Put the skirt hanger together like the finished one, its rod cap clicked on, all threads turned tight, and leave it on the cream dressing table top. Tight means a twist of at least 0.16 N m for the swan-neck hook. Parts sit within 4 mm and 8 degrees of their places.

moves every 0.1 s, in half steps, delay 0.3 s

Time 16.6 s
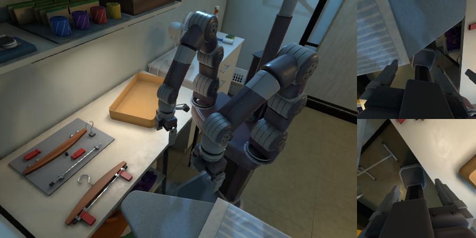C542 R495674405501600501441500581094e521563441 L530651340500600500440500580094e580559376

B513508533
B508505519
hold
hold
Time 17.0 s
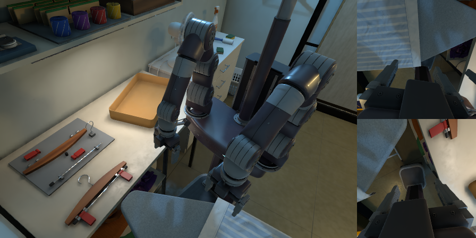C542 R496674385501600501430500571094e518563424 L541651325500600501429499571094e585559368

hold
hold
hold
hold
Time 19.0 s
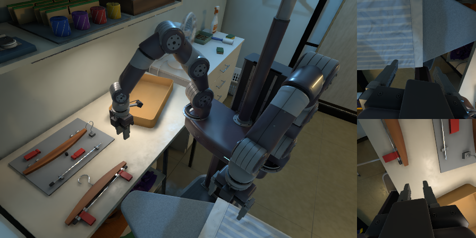C542 R442677417497600500421498561034e490571432 L541650324500600500429500570094e585559367

R398504566501494506500
R400504565501494504500
R403506563501494504500
R407510560501494506500
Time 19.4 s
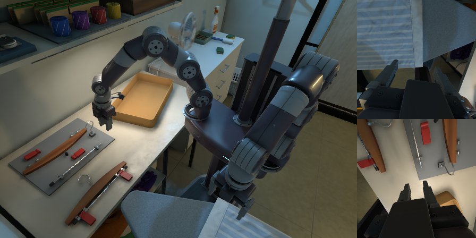C542 R417679433494600500418495557034e477579438 L541650325500600500429500570094e585559367

R433524544501494504500
R460534527501496504500
R483522513
R497504504
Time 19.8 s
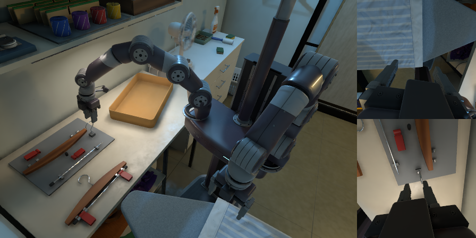C542 R401682443493600499415495553034e465591444 L541650325500600500429500570094e585559367

hold
hold
hold
hold
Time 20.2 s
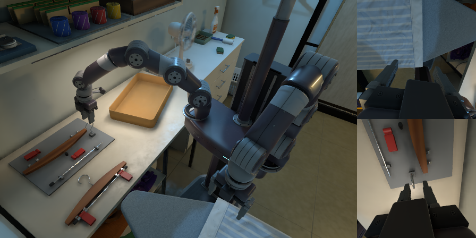C542 R398685444491600500415493553034e463593445 L541650325500600500428500570094e585559367

hold
hold
R504496501
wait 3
R504520491501500494500
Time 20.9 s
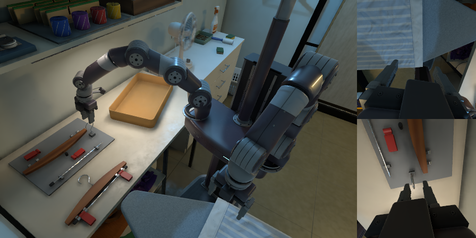C542 R398685444491600500415493553034e463593445 L541650325500600500429500570094e585559367

R508544481500500488500
R507558485500500488500
R505558495501500492500
R504548499
R504532499
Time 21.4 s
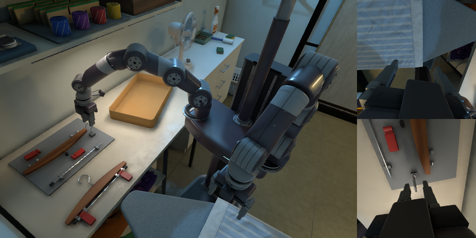C542 R399692442497600500415498553034e459600443 L541650325500600500429500570094e585559367

R504520501
R502514500
hold
R502500500
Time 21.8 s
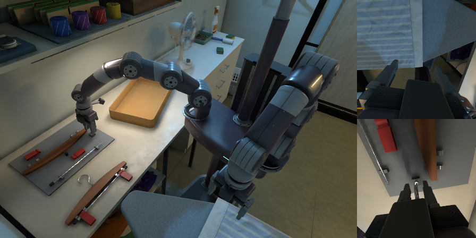C542 R399702441500600501415500553034e457606443 L541650325500600500429500570094e585559367

hold
hold
hold
hold
R502498498498500500466
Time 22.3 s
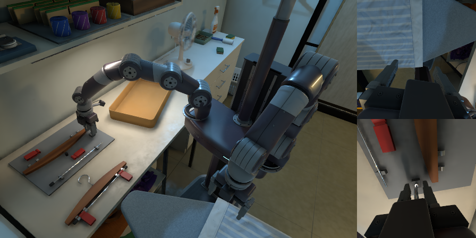C542 R399703442500600501415499553034e457607443 L541650325500600500429500570094e585559367

hold
R502498500500500500500
hold
R504490501
R504478501
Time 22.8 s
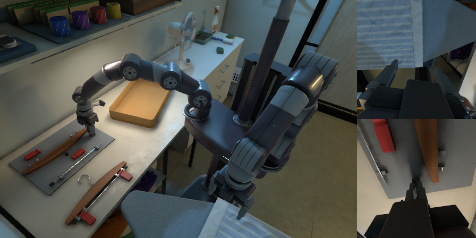C542 R399703441500600500415500553008e456607443 L541650325500600500429500570094e585559367

R504460501
R507444503
R530434514500502500500
R561434532500506500500
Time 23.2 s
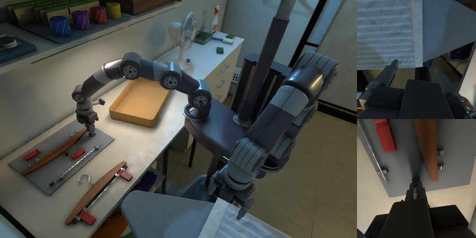C542 R399699442500600500415500553008e458604443 L541650325500600500429500570094e585559367

R587444547500510498500
R602460554500516498500
R607476557500520498500
R609488559500522498500
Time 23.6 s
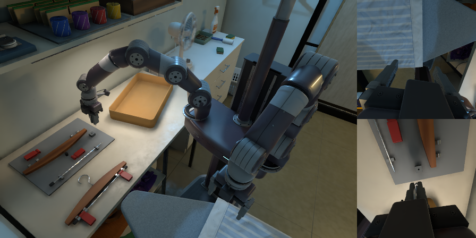C542 R413685449499600500418499557008e467588447 L541650325500600500428500570094e585559367

R609492559500522498500
R609492559500522498500
R600492553500520498500
R585492545501518496500
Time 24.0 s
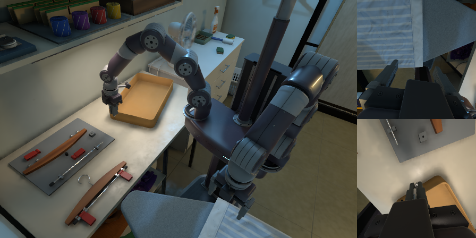C542 R433683460499600500427499568008e482576453 L541650325500600500429500570094e585559367

R560494530501512496500
R528498513
hold
hold
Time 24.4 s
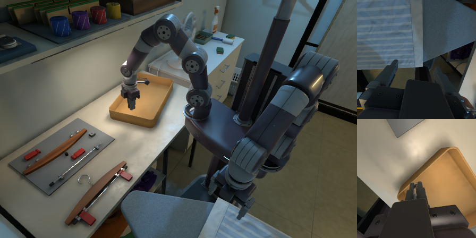C542 R451682469500600500436500577008e492570457 L542650325500600500428500570094e585559367

hold
B499500496
B497499484
B495499468
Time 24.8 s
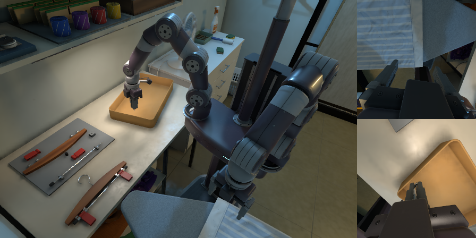C542 R451682470501600500436500577008e492570457 L541650325500600500429500570094e585559367

B492498453
B490498441
B489498434
B489498432
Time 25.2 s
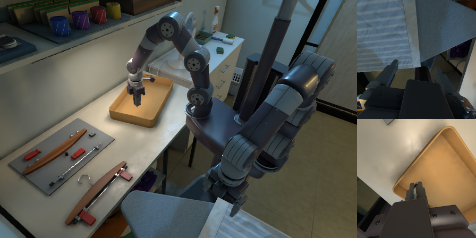C542 R459682485501600500445500584008e497570466 L532651331500600500437500577094e581559368

B489497435
B491498444
R500498498502500500500 B493498455
B495499469
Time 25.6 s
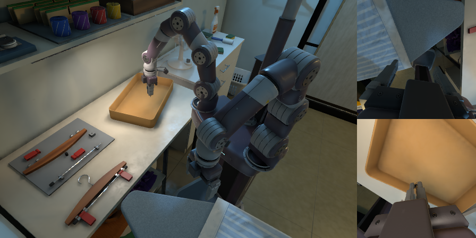C542 R474682508500600500461501592008e510570485 L519650344500600500451500587094e573559372

B498499486
B500500493
R500498498 B502501489
B504503478
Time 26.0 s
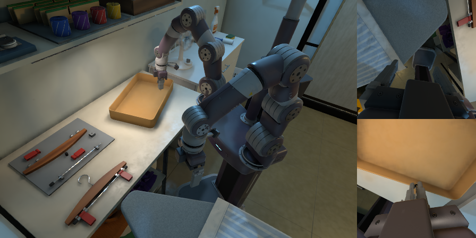C542 R484682520500600500470500595008e517570492 L513650352500600500460500592094e569559374

B506504467
B508504458
B509505450
B510506441
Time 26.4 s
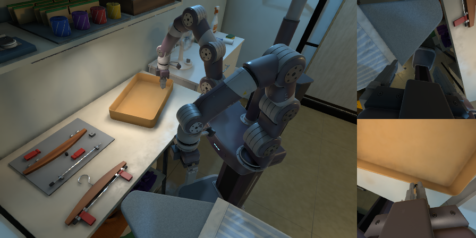C542 R489682524500600500476500597008e520570495 L507650354500600500466500594094e565559373

B511506435
B513506429
B514507425
B514507423
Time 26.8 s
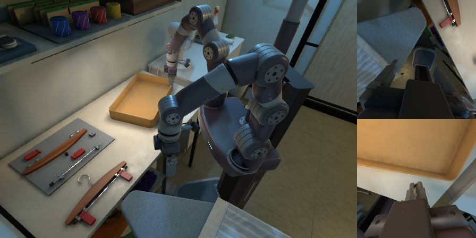C542 R503682534500600500493500600008e529570500 L492650364500600500483500598094e552559373

B514507420
B514507420
B514507421
B514507423
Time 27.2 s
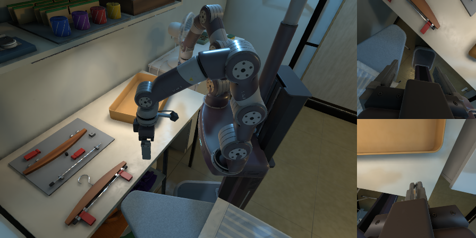C542 R525682544500600500517500599008e542570505 L474650381500600500506500600094e535559376

B513507426
B513507430
B511506437
B510505444
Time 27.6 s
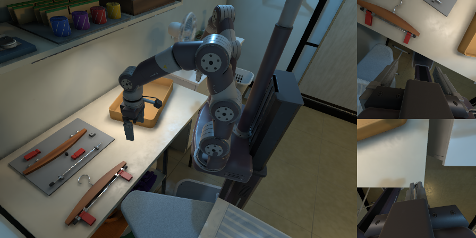C542 R549682549500600500539500592008e556570507 L461650403500600500529500596094e519559383

B509505451
B507504460
B505503469
B504502479
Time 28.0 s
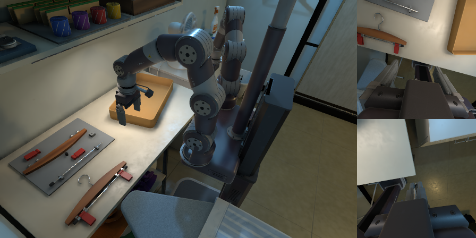C542 R567682549500600500555500584008e567570506 L455650420500600500546500589094e508559391

B502501489
hold
hold
hold
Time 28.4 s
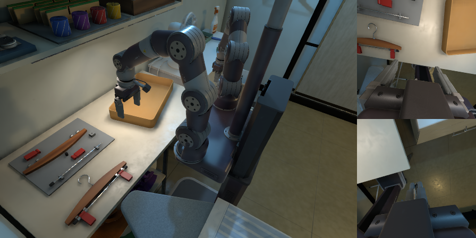C542 R574682548501600500560500580008e571570505 L453650427500600500552500586094e505559394

hold
hold
L474520497504472501488
L448540496508444501500
L432552495510432502500
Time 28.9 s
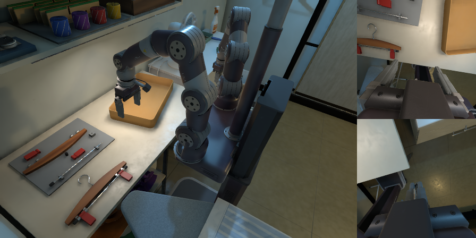C542 R574682548501600500560500580008e571570505 L454650427500600500552500586094e505559394

L426554494512426502500
L426556492511422504500
L426556492511422504500
L424550492514424503500
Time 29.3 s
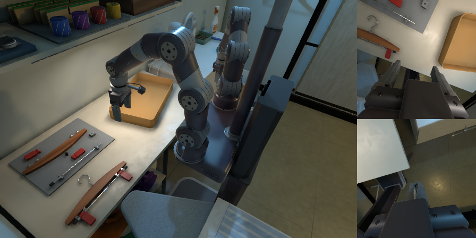C542 R574682548500600500560500580008e571570505 L442659427499600505514495599082e493564398

L418544491518424503500
L414538490520424502500
L413534488522424500500
L411532487524426502500
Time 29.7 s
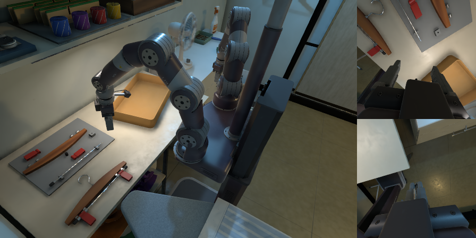C542 R574682548500600500560500580008e571570505 L423672425491599513452484586082e479571399

L409530487524426502500
L409530487526426501500
L407530484528428501500
L402528479532430502500
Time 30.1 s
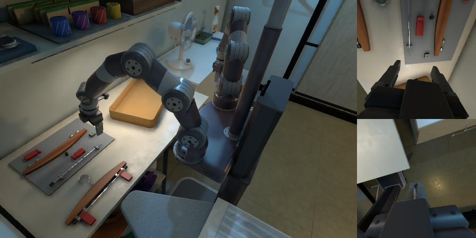C542 R574682548501600500560500580008e571570505 L406678423483596522417474550082e467580397

L399528475538432501500
L398530470542434502500
L396530468544434504500
L392530467546434505500
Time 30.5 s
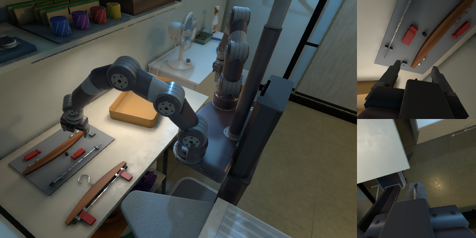C542 R574682548501600500560500580008e571570505 L385685420470591530405470495082e455592393

L390530467548438505500
L388534469547450509500
L390534469546462513500
L409530475541474512500
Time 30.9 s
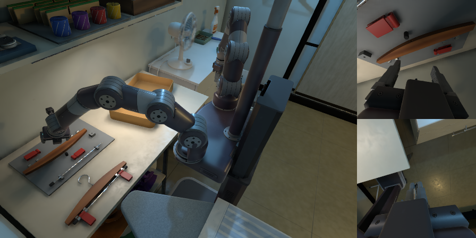C542 R574682548501600500560500580008e571570505 L363692413453579539420481443082e446609387

L435520479529482510500
L465510489515488507500
L489500496
L500496500501500504500
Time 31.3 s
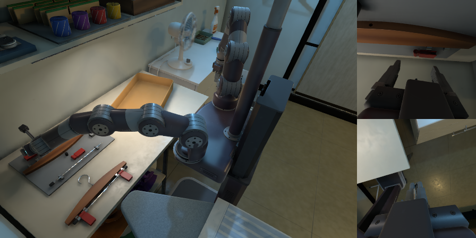C542 R574682548501600500560500580008e571570505 L340700407437561548439499421082e440634382

hold
L500498500
hold
hold
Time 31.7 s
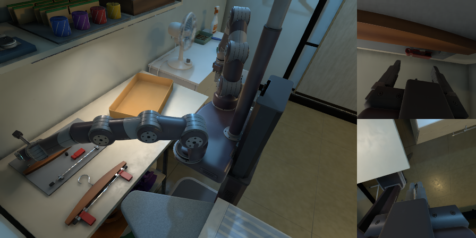C542 R574682548501600500560500580008e571570505 L339700407435559548441500419082e440637381

hold
hold
L504496499
L504494499
hold
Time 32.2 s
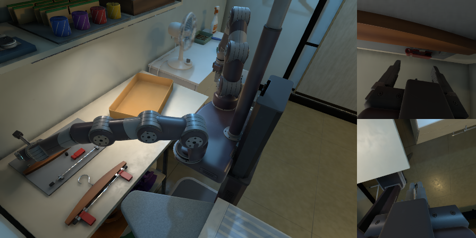C542 R574682548501600500560500580008e571570505 L339700407435559548441500419082e440637381

hold
hold
L504514501500496500500
L504528501
L504530501500496498500
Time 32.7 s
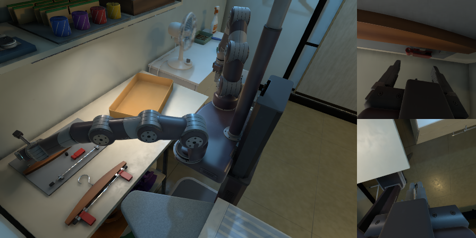C542 R574682548501600500560500580008e571570505 L339700407435559548441500419082e440636381

L502522500500498500500
L502516500
L502510498
L502504498
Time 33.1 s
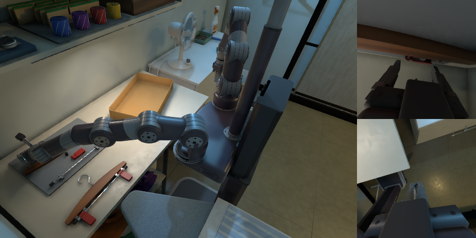C542 R574682548501600500560500580008e571570505 L339705407434559546443500418082e440641382

hold
hold
L502498498500500500460
L502498498500500500460
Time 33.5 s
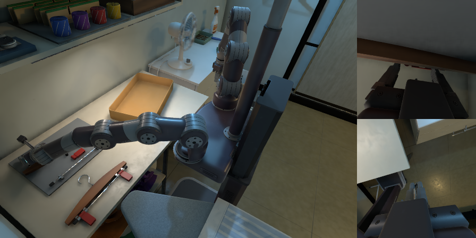C542 R574682548501600500560500580008e571570505 L339708407434559546443500418082e440643382

L502498500500500500460
L502498500500500500490
L502494500500500500490
L502480498500500500490
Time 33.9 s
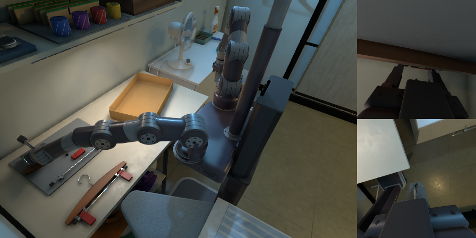C542 R574682548501600500560500580008e571570505 L339708407434559546443500418064e440643382

L504462503
L517450517497504495500
L535446541492508490500
L558458572485514481500
L579474596479520474500
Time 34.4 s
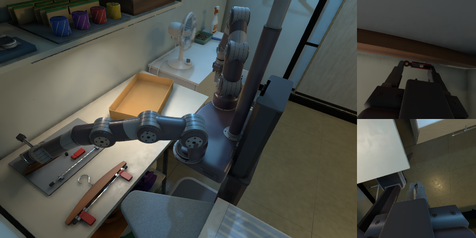C542 R574682548501600500560500580008e571570505 L340703408434559546443500418064e440634383

L587480608477522473500
L590480607477520473500
L592480603480520478500
L596478597483522483500
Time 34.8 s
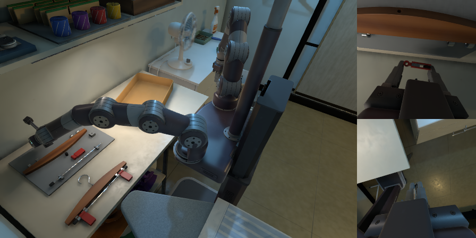C542 R574682548501600500560500580008e571570505 L353695424448573545434499425064e443616394

L600476596485522485500
L600476594484522487500
L600476594486522489500
L601478592488522490500
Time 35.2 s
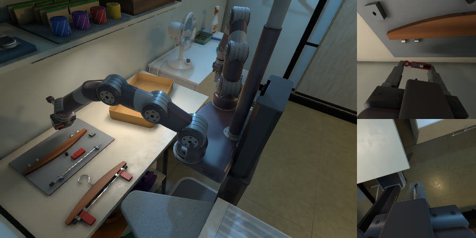C542 R574682548501600500560500580008e571570505 L372691446466585540423499436064e450604408

L603480593490524490500
L603484593491524492500
L603488591494524497500
L605492591498526498500
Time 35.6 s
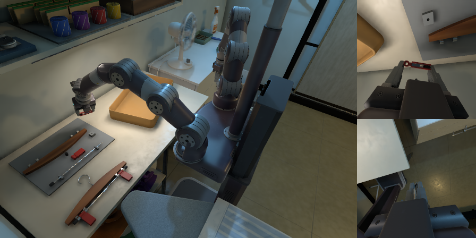C542 R574682548501600500560500580008e571570505 L394686467479591535414499449064e459596419

L607494589500526498500
L605496589502526498500
L605496589502526498500
L603496589502526500500
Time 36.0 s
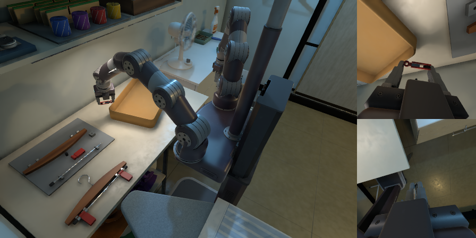C542 R574682548501600500560500580008e571570505 L416684487487593534406500466064e469593430

L607498589502526500500
L609498590506524499500
L610496588513522498500
L610498586515522497500
